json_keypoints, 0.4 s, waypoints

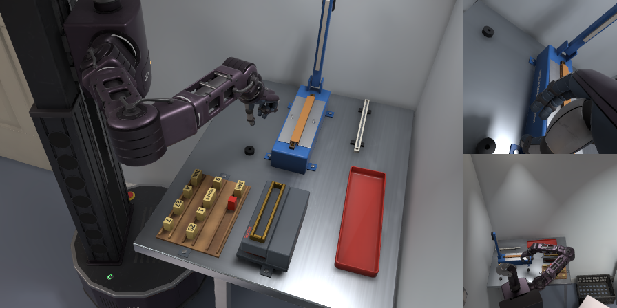R 408 -161 114, 0 0 -100, 61 79 0, 27, tips 13 21 104, 20 61 105, 5 60 105, -8 34 55, -18 33 49. Base. Camera 350 -996 778, 0 73 -68, 100 1 0
{"arm": {"points": [408.0, -160.4, 234.5, 393.7, -179.2, 114.5, 422.3, -142.0, 114.5], "thumb": [12.9, 20.8, 103.8], "index": [19.7, 60.6, 105.1], "middle": [5.4, 60.0, 104.7], "ring": [-8.2, 33.6, 55.1], "little": [-18.2, 32.9, 49.2]}, "base": [0.0, 0.0, 0.000]}

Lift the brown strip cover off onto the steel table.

{"arm": {"points": [468.2, -133.7, 241.5, 447.7, -140.1, 121.6, 487.1, -127.6, 121.4], "thumb": [12.3, 19.7, 104.6], "index": [20.4, 59.0, 105.1], "middle": [5.4, 59.1, 105.5], "ring": [-8.2, 33.6, 55.6], "little": [-17.3, 32.7, 50.2]}}
